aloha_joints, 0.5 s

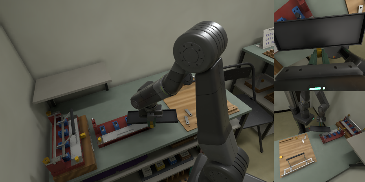R joints 7 27 108 -1 46 -126, 419 -112 142, 0 -1 -100, -87 -49 1, 15. Torso joints 485. Base. Camera 107 386 851, 47 -62 -63, -84 -54 -10
[0.121, 0.464, 1.883, -0.016, 0.798, -2.196, 0.14, 0.485, 0.000, 0.000, 0.000]

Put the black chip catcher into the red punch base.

[-0.172, 0.636, 1.867, -0.011, 0.636, -2.344, 0.00, 0.485, 0.000, 0.000, 0.000]
